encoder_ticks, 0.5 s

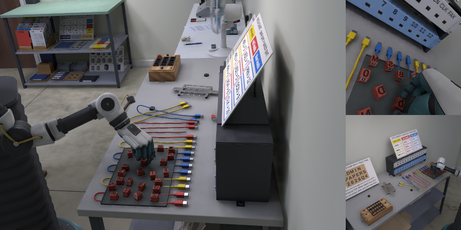R joints 17 10 88 -18 -80 49, 506 -377 870, 0 0 -100, 63 -77 0, 14, tips 15 27 124, 15 67 125, 7 43 74, -10 40 66, -22 39 59. Torso joints 403. Base. Camera 271 -1342 1570, 30 82 -48, 92 -38 -7
2242,2167,3048,1847,1139,2608,14,15,27,124,15,67,125,7,43,74,-10,40,66,-22,39,59,403,0,0,2048

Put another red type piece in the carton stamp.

2244,2168,3047,1848,1139,2608,7,15,31,124,15,62,125,7,43,74,-10,41,66,-22,39,59,403,0,0,2048
